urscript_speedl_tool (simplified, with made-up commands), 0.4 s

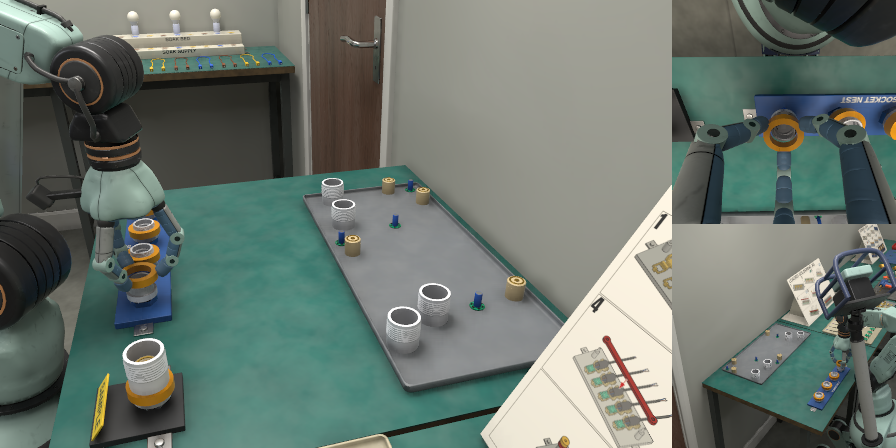R -258 384 609, 0 100 1, 26 -1 97, 40, tips 0 -28 146, 24 14 146, -25 15 146. Base. Camera 444, 0 46 89, 100 0 0

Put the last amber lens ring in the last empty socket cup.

speedl(in_tool([0.000, 0.000, 0.031, 0.00, 0.00, 0.00]), a=5)
rq_move(209)
set_thumb([0.000, 0.000, 0.000])
set_index([0.000, 0.000, 0.000])
set_middle([0.000, 0.000, 0.000])
set_base([0.000, 0.000, 0.000])
